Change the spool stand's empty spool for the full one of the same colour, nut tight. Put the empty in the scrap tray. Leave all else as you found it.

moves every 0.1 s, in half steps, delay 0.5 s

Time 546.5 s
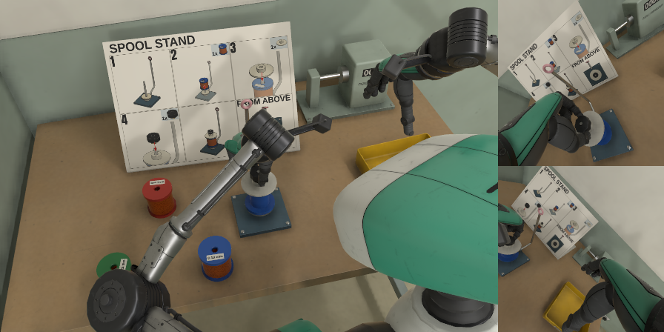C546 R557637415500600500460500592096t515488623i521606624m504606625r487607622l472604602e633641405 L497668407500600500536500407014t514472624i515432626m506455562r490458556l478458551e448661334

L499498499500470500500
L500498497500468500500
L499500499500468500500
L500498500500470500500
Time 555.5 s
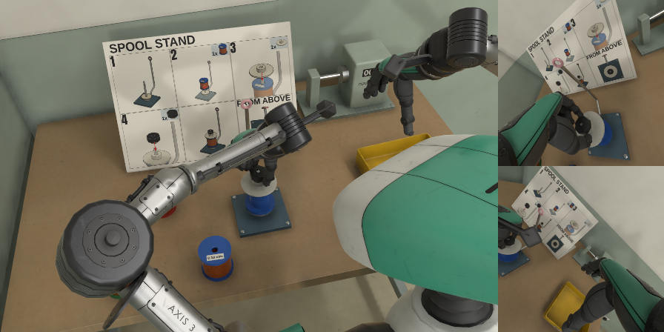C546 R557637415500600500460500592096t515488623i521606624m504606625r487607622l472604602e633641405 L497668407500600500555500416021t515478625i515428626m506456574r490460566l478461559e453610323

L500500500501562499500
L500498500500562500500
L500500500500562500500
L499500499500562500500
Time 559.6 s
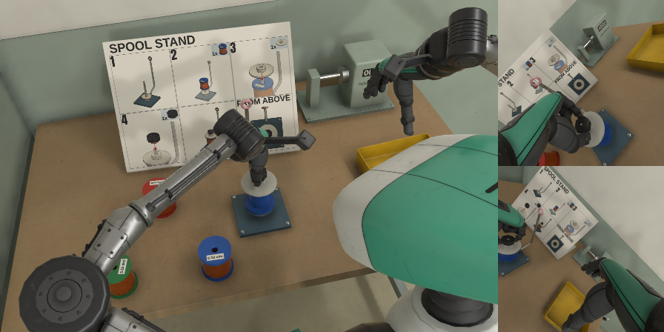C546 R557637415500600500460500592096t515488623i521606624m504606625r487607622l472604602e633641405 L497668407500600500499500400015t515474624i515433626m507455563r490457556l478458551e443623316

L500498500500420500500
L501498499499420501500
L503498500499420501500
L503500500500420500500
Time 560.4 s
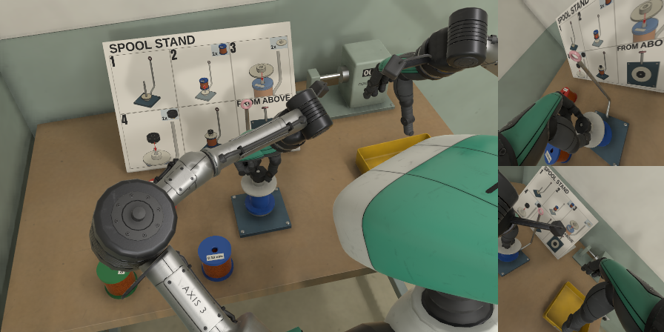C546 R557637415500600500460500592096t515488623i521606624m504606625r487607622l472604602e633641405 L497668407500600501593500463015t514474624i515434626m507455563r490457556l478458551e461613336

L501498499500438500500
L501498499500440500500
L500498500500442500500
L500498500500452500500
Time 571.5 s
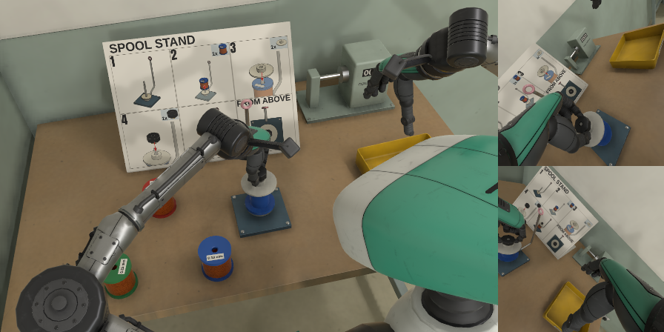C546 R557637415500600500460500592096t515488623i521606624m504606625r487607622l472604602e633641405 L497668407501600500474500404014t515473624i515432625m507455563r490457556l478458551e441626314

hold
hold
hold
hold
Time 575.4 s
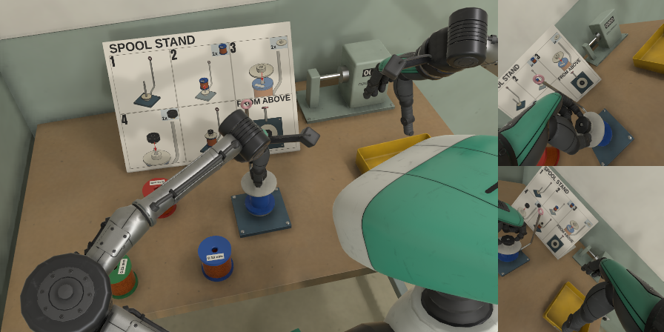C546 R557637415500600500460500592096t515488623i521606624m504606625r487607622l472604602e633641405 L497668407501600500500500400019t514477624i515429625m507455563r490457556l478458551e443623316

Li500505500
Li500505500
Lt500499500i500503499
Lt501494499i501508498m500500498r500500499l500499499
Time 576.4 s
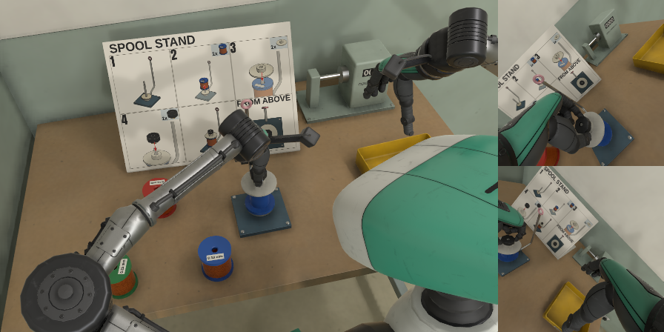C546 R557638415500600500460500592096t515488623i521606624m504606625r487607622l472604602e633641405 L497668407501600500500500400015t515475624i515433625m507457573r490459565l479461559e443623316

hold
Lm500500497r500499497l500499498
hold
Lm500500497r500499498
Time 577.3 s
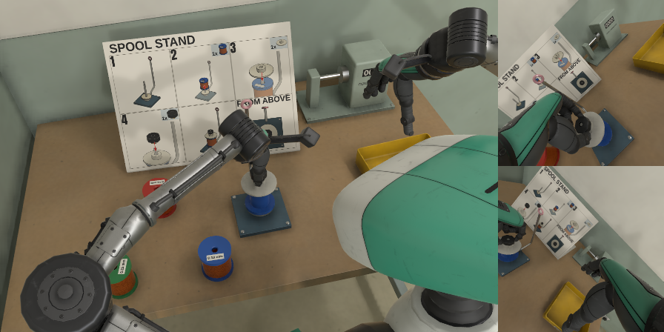C546 R557637415500600500460500592096t515488623i521606624m504606625r487607622l472604602e633641405 L497668407501600500500500400014t515474624i515433625m507457565r490459558l479460552e443623316

L501500499500492500500
L501500499500480500500
L500498500500472500500
L500498500500470500500
L500500500500470500500
L501500499500468500500
L501498499500468500500
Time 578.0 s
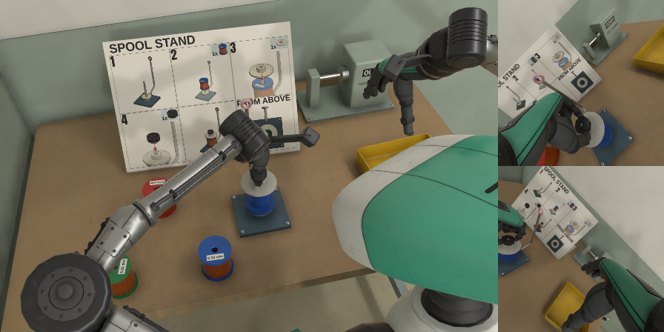C546 R557637415500600500460500592096t515488623i521606624m504606625r487607622l472604602e633641405 L497668407501600500502500400015t514474624i515433625m507455563r490458556l478459551e443623316

L500498500499470501500
L500498500499470501500
L501500499500468500500
L501500499500468500500
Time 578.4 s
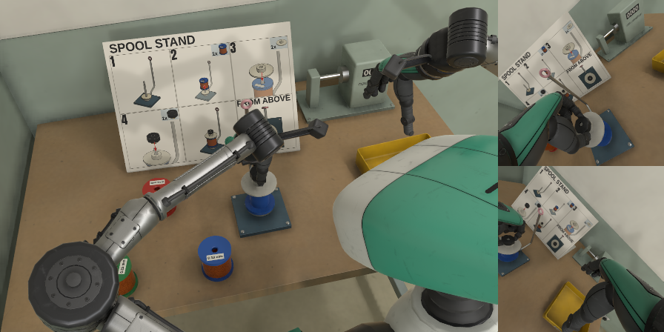C546 R557637415500600500460500592096t515488623i521606624m504606625r487607622l472604602e633641405 L497668407501600501523500403015t514474624i515433625m507455563r490458556l478459551e445620319

L500498500500470500500
L500498500500470500500
L501500499500470500500
L501500499499468501500
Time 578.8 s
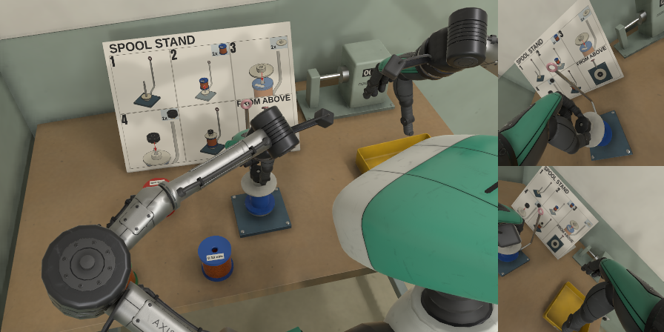C546 R557638415500600500460500592096t515488623i521606624m504606625r487607622l472604602e633641405 L497668407500600500545500411015t514474624i515433625m507455563r490458556l478459551e448618323

L500498500497468500500
L500498500499470499500
L501500499500470500500
L501500499500476500500
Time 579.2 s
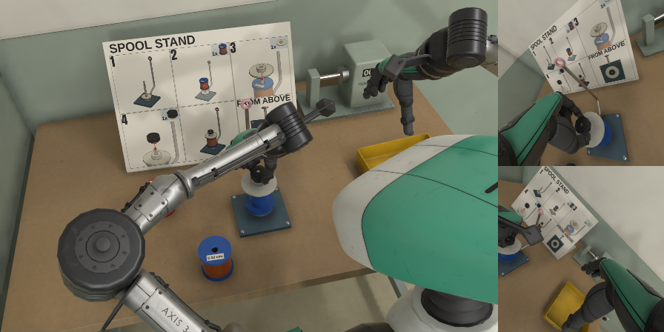C546 R557637415500600500460500592096t515488623i521606624m504606625r487607622l472604602e633641405 L497668407501600501564500423015t514474624i515433625m507455563r490458556l478459551e452616327

L501498499500488500500
Lt503489498r500499499
hold
hold
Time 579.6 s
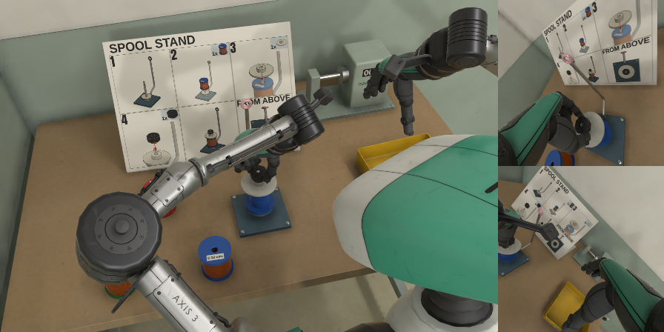C546 R557638415500600500460500592096t515488623i521606624m504606625r487607622l472604602e633641405 L497668407501600500580499440015t514474624i515433625m507455563r490458556l478459551e456614331

L500500500500486500500
L500500500500462500500
L503500500499444501500
L503500500499438501500
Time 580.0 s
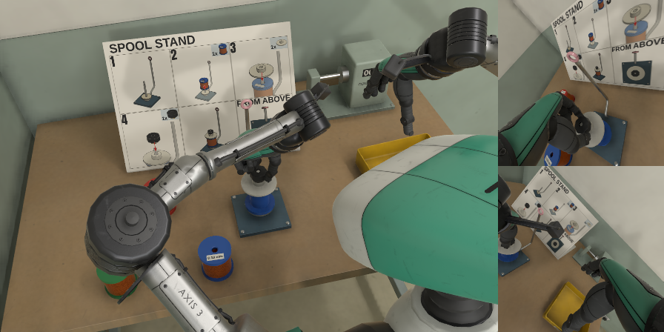C546 R557638415500600500460500592096t515488623i521606624m504606625r487607622l472604602e633641405 L497668407501600501586500450015t514474624i515433625m507455563r490458556l478459551e458614333

L501500499500438500500
L500500500499438499500
L500500500499438499500
L500500500500438500500
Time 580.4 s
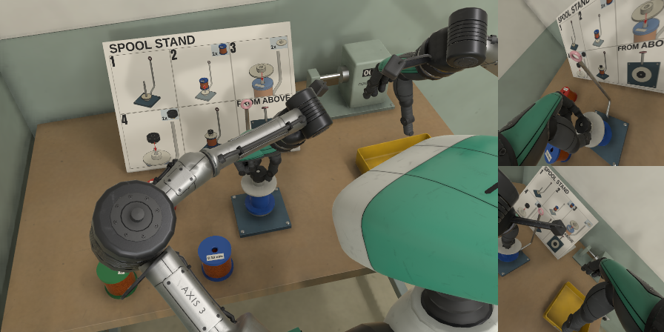C546 R557637415500600500460500592096t515488623i521606624m504606625r487607622l472604602e633641405 L497668407501600501592499461015t515474624i515433625m507455563r490457556l478459551e460614336

L500500500500438500500
L500498500500438500500
L500498500500440500500
L500500500500440500500
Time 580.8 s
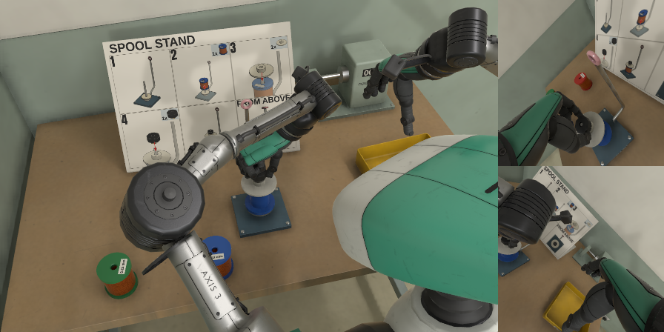C546 R557637415500600500460500592096t515488623i521606624m504606625r487607622l472604602e633641405 L497668407501600500600499507015t515474624i515433625m507455563r490457556l478459551e468615344

L500500500500452500500
L500498500499476499500
hold
L500500500500500500500
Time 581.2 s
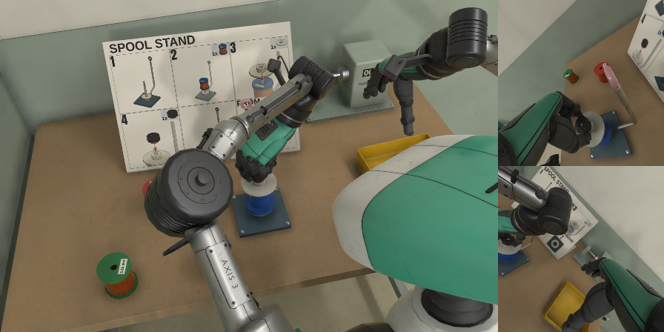C546 R557637415500600500460500592096t515488623i521606624m504606625r487607622l472604602e633641405 L497668407501600501586499551015t515474624i515433625m507455563r490457556l478459551e477613348

hold
hold
hold
L500498500
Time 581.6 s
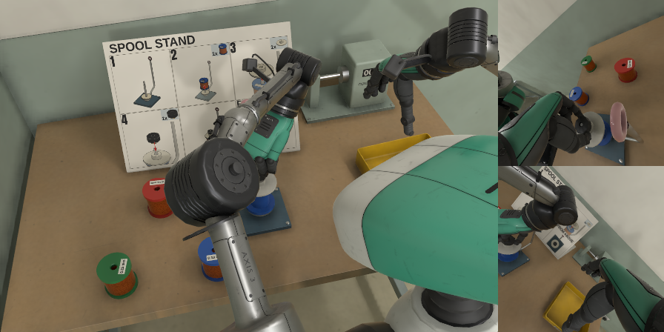C546 R557637415500600500460500592096t515488623i521606624m504606625r487607622l472604602e633641405 L497668407501600500565499576015t515474624i515433625m507455563r490457556l478459551e483611349

Le508492497
hold
L503496500
hold
L500500500
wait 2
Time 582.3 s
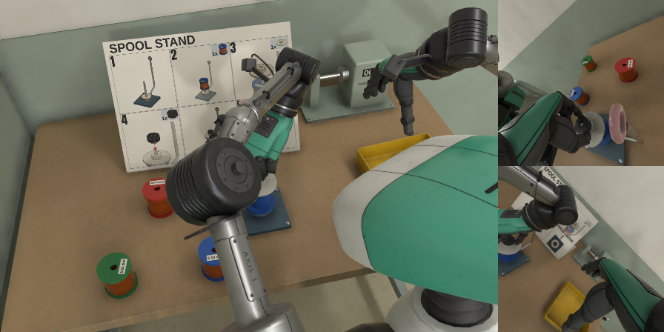C546 R557638415500600500460500592096t515488623i521606624m504606625r487607622l472604602e633641405 L497668407501600500565499576015t515474624i515433625m507455563r490457556l478459551e484610349

hold
hold
hold
Lt500489497
hold
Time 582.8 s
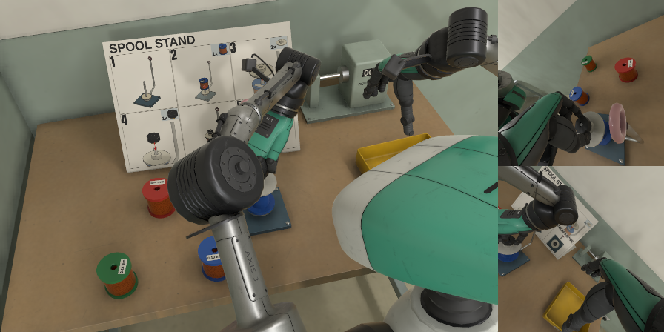C546 R557637415500600500460500592096t515488623i521606624m504606625r487607622l472604602e633641405 L497668407501600500565499576015t515474624i515433625m507455563r490457556l478459551e485610349

hold
L501498499
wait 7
Lt501493498i501508498
Lt500499500i500501500
Lt500501500i500499500
Lt500501500i500498500
Lt500502500i500498500
Lt500503500i500498500
Lt500503500i500497500
Lm500501504r500501502l500501502
Lm500501506r500502506l501502505
Lt500501500m500500506r500501505l500501504
Lm499500506r500501503
Lm499500505r500500502l500500502
Lr500500502
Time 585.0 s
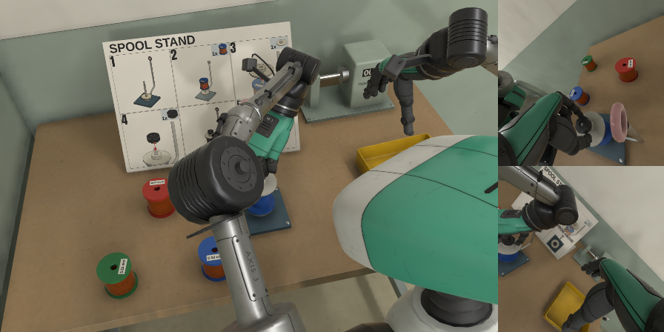C546 R557637415500600500460500592096t515488623i521606624m504606625r487607622l472604602e633641405 L497668407501600500565499576021t515478624i515428626m507455563r490457556l478459551e485610349

Lm500500502r500500502
Lr500500502l501500502
L500500500500510500500r500500502
L500500500500534500500r500500502
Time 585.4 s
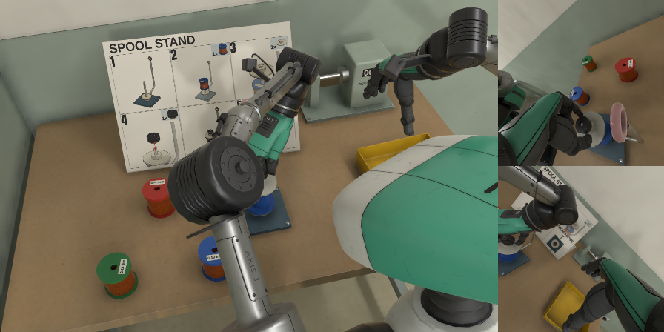C546 R557637415500600500460500592096t515488623i521606624m504606625r487607622l472604602e633641405 L497668407501600500565499576022t515479624i515427626m506456571r490459561l478460555e485610349

L499498499500554500500l500500501
L500498497500560500500r500501501
L501498499501562501500
L501500499501562501500
L500498500500562500500
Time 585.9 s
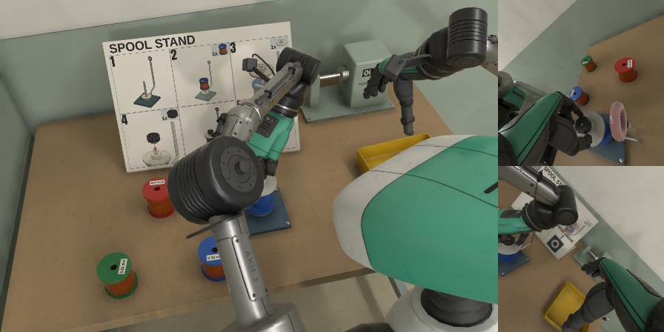C546 R557638415500600500460500592096t515488623i521606624m504606625r487607622l472604602e633641405 L497668407501600500567499574022t515479624i515427626m506457574r490459564l479460558e484609349

L500498500500562500500
L500498500500562500500
L501498499501560499500
L500500497501560499500
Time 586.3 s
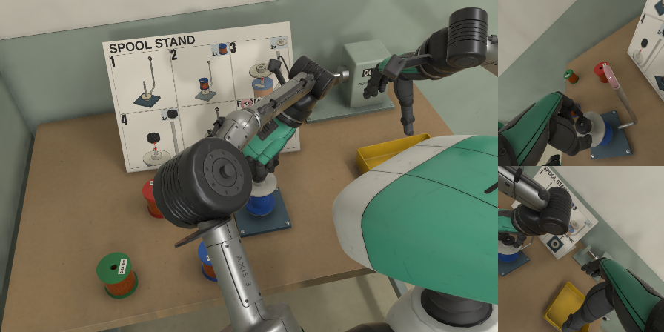C546 R557637415500600500460500592096t515488623i521606624m504606625r487607622l472604602e633641405 L497668407501600500592499540022t515479624i515427626m506457574r490460566l478460559e480606344

L500500500501562501500
L500500500501562501500
L499498499500560500500
L500498497500560500500
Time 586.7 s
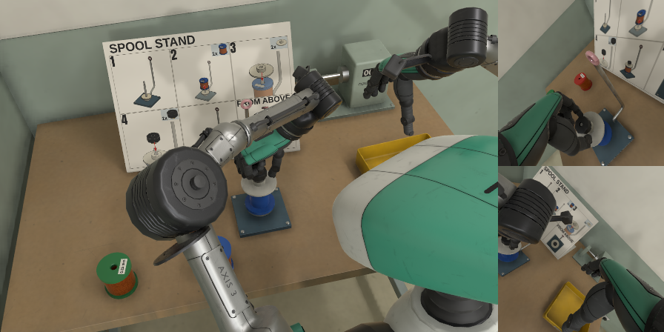C546 R557638415500600499460500592096t515488623i521606624m504606625r487607622l472604602e633641405 L497668407500600500600500494022t515479624i515427626m506457574r490460566l478460559e473604338

L499500499501562499500
L500500500501562499500
L500500500500562500500
L499500499500562500500
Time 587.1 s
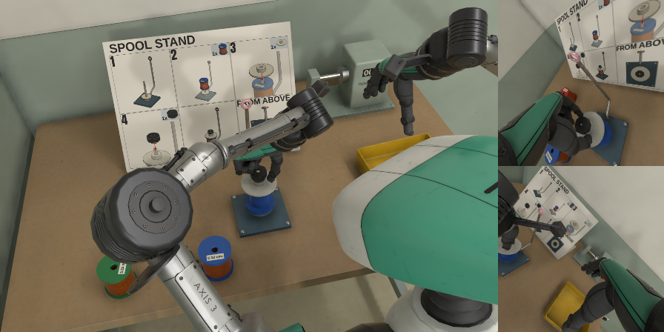C546 R557637415500600499460500592096t515488623i521606624m504606625r487607622l472604602e633641405 L497668407500600500587500450022t515479624i515427626m506457574r490460566l478460559e463605331

L499500499501562499500
L499500499501562499500
L500498500500562500500
L499498501500560500500
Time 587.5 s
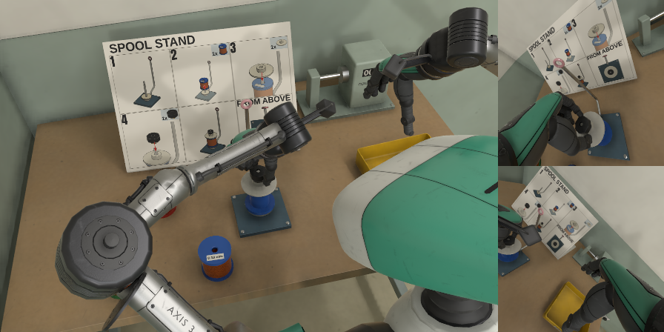C546 R557637415500600500460500592096t515488623i521606624m504606625r487607622l472604602e633641405 L497668407500600500555500417022t515479624i515427626m506457574r490460566l478460559e453610323

L500500500500562500500
L499500499500562500500
L499500499501562499500
L500500500501562499500
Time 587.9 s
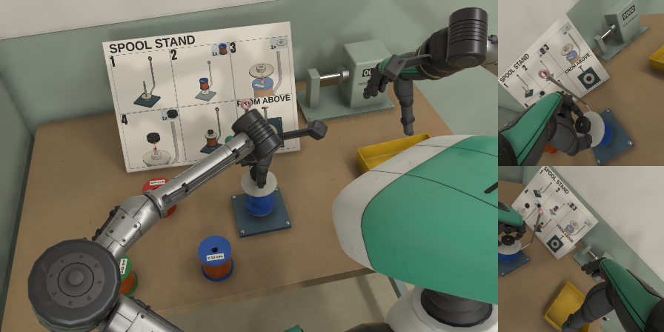C546 R557637415500600500460500592096t515488623i521606624m504606625r487607622l472604602e633641405 L497668407500600500506500400022t515479624i515427626m506457574r490460566l478460559e444620315

L500500500500552500500
L500500500500530500500
hold
hold
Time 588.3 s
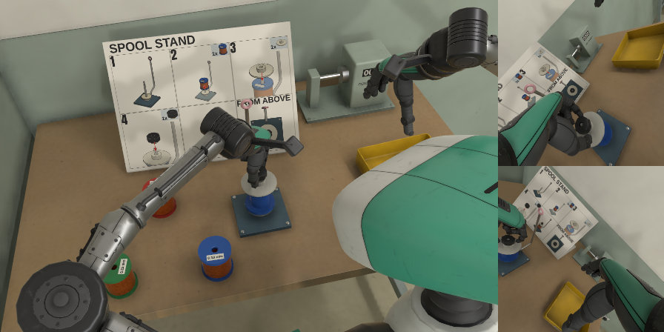C546 R557637415500600500460500592096t515488623i521606624m504606625r487607622l472604602e633641405 L497668407500600500466500406022t515479624i515427626m506457574r490460566l478460559e441626314

hold
L501500499
hold
hold
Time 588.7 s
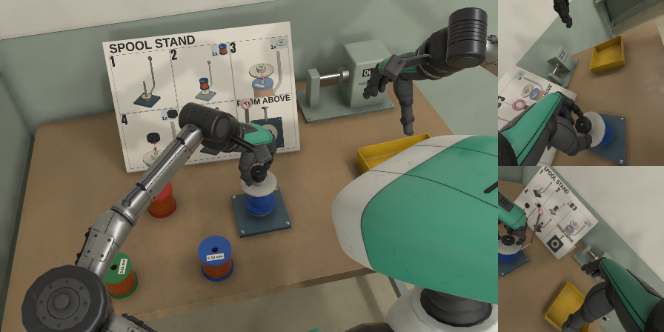C546 R557638415500600500460500592096t515488623i521606624m504606625r487607622l472604602e633641405 L497668407500600500435501424022t515479624i515427626m506457574r490460566l478460559e440631317

Lt500498500i500503500
Lt500495500i500506500
Li500506500
Lt500496500i500506500
Lt500501500i500502500
Lt500496499i500506498
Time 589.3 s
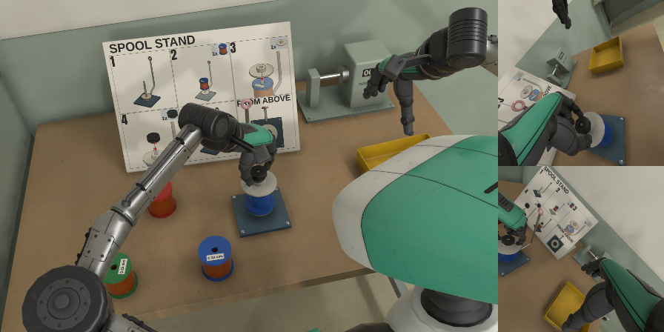C546 R557637415500600500460500592096t515488623i521606624m504606625r487607622l472604602e633641405 L497668407501600500435501424022t515479624i515427626m506457574r490460566l478460559e440631317

Lt501491498i501510497m500500497r500500497l501500498
Lt501488497i501513496
Lm500500497r500500497l501500497
Lm500500497r500500497
Li502512497m500500497l500500498
Lm500500497r500500497l500500498
hold
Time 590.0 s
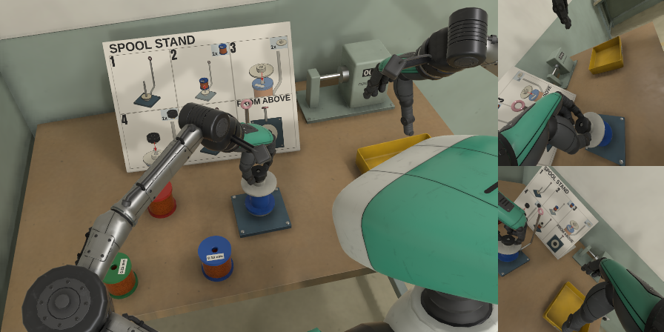C546 R557638415500600500460500592096t515488623i521606624m504606625r487607622l472604602e633641405 L497668407501600500435501424015t515475624i515433625m506457573r490460565l479460559e440631317

Lm500500497r500499497l500499498
hold
Lm500500497r500499498l500499498
hold
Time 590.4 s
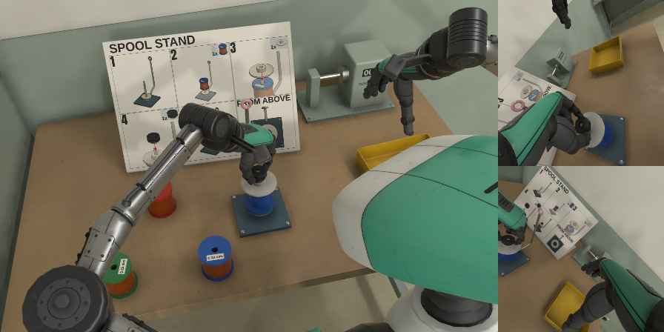C546 R557637415500600500460500592096t515488623i521606624m504606625r487607622l472604602e633641405 L497668407501600500435501424014t515474624i515433625m506456568r490460561l479460555e440631317

hold
L500498500500488500500m500499499r500499499l500499499
L500498500500460500500
L500498500500436500500
L500498497500426500500r499499499
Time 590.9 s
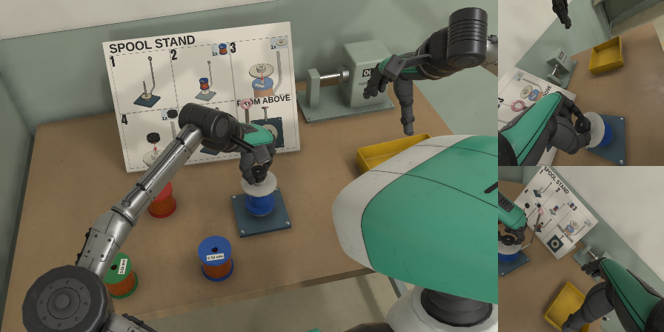C546 R557637415500600500460500592096t515488623i521606624m504606625r487607622l472604602e633641405 L497668407501600500435501424014t515474624i515433625m506456564r490459558l478459552e440631317

L501498499500422500500
L500498500500420500500
L500498500500420500500
L500498500499420501500
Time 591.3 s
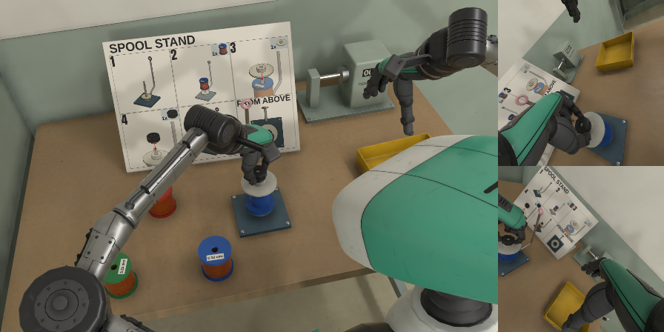C546 R557638415500600500460500592096t515488623i521606624m504606625r487607622l472604602e633641405 L497668407501600500451500413015t515474624i515433625m506456563r490458557l478458551e440630316

L500498500497418500500
L501498499500418500500
L501498499500420500500
L500498500500420500500
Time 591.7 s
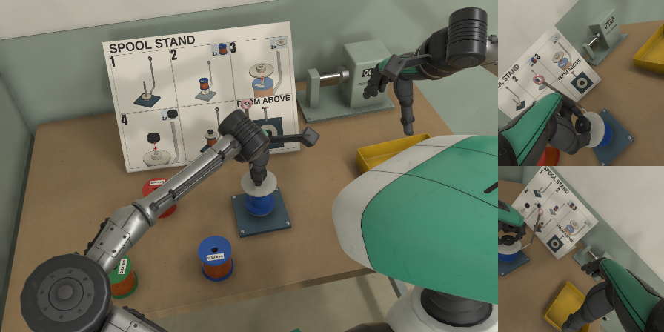C546 R557637415500600500460500592096t515488623i521606624m504606625r487607622l472604602e633641405 L497668407501600501507501400015t515474624i515433625m506455563r490458556l478458551e442623316

L500498500499420501500
L501498499499420501500
L501498499499420499500
L501498499499422499500
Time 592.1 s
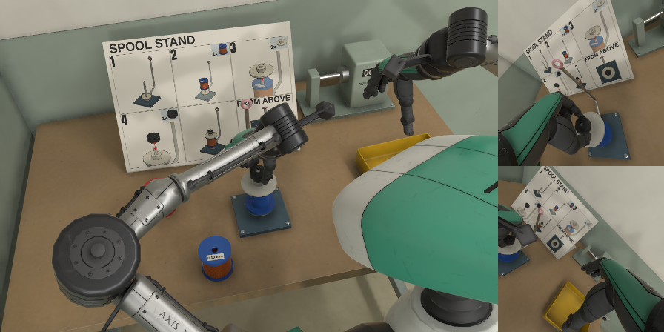C546 R557638415500600500460500592096t515488623i521606624m504606625r487607622l472604602e633641405 L497668407501600501562500422015t515474624i515433625m506455563r490458556l478458551e450616325

L501498499499428501500
L501500499499432501500
L500498500500434500500
L499498499500436500500
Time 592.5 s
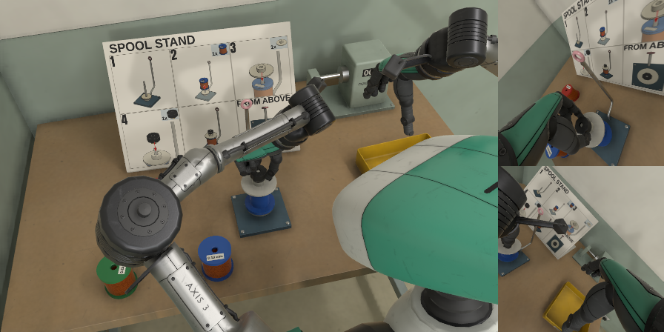C546 R557638415500600500460500592096t515488623i521606624m504606625r487607622l472604602e633641405 L497668407500600501596500470015t515474624i515433625m506455563r490458556l478458551e461613336

L500498497500438500500
L501498499500440500500
L500498500499440499500
L500498500501452499500
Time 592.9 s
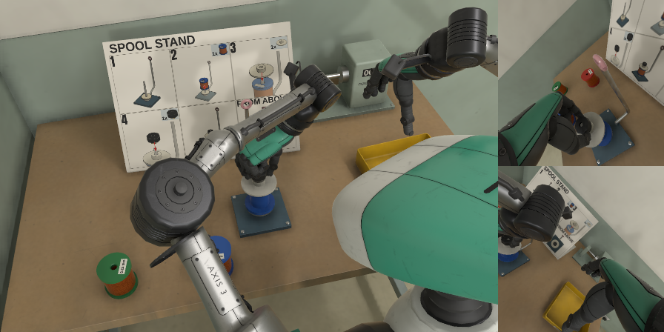C546 R557637415500600500460500592096t515488623i521606624m504606625r487607622l472604602e633641405 L497668407500600500597500524015t515474624i515434625m506455563r490458556l478458551e470615345

L500498500501476499500
hold
hold
hold
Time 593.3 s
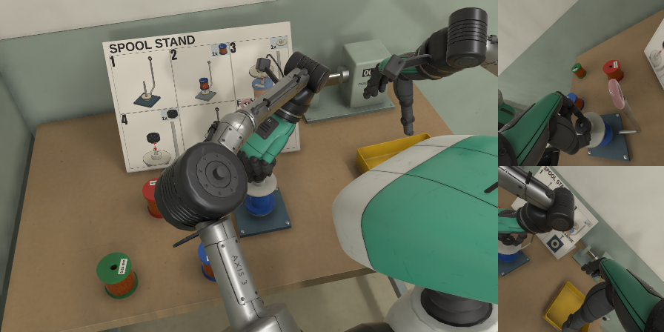C546 R557638415500600500460500592096t515488623i521606624m504606625r487607622l472604602e633641405 L497668407500600500576500565015t515475624i515434625m506455563r490458556l478458551e480612348

L500498500500500500500
hold
L500496500t503489498i501511497r500499500e508490494
Le511488497
hold
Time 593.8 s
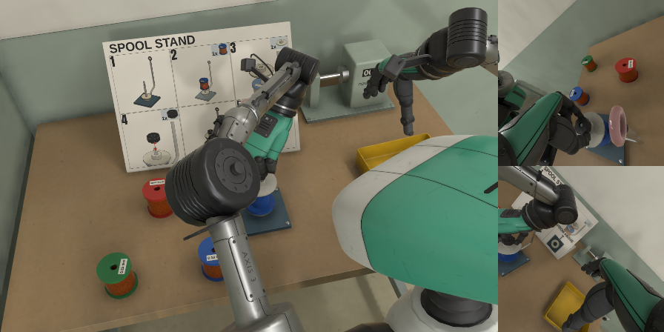C546 R557637415500600500460500592096t515488623i521606624m504606625r487607622l472604602e633641405 L497668407501600500565499576015t514474624i515434625m506455563r490458556l478458551e483611349

L501494499
L501498499
hold
L500498500
hold
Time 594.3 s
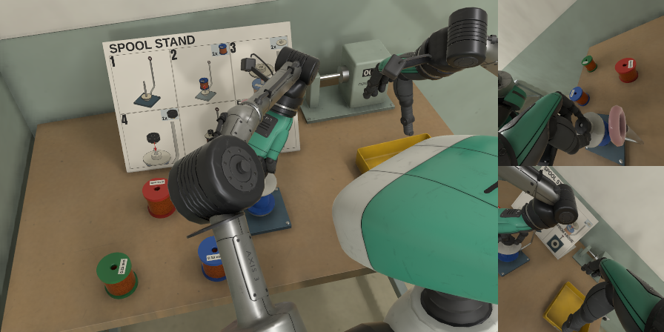C546 R557637415500600500460500592096t515488623i521606624m504606625r487607622l472604602e633641405 L497667407501600500564499576015t515474624i515433625m506455563r490457556l478458551e485609349

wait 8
L501500499
hold
hold
hold
hold
Lt500494499i501506499
Lt500499500i500501500
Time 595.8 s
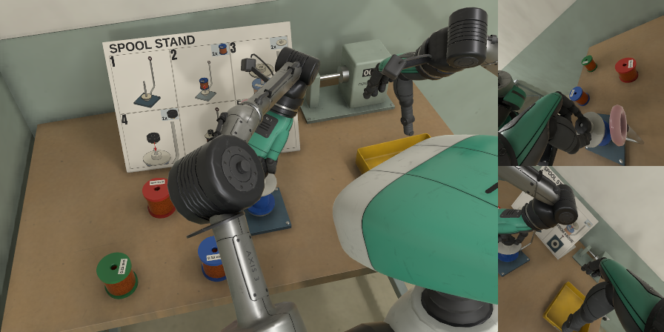C546 R557637415500600500460500592096t515488623i521606624m504606625r487607622l472604602e633641405 L497668407501600500565499576015t515474624i515434625m506455563r490457556l478458551e485609349

Lt500501500i500499500
Lt500502500i500499500
Lt500502500i500498500
Lt500503500i500498500
Li500497500
Li500497500m500501504r500501502l500501501
Lm500501507r500500504l501502505
Lm500501507r500501504l500501503
Lm500500506r500503504l501501505
Lm500500502r500502504l501501504
Lm500500502r500501505
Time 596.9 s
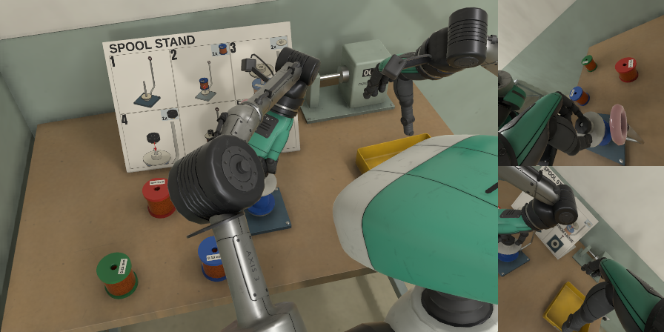C546 R557638415500600500460500592096t515488623i521606624m504606625r487607622l472604602e633641405 L497668407501600500564499576021t515479624i515429626m506456563r490457556l478458551e485609349

Lm500500502l500500502
hold
Ll500500501
L500498500500512500500
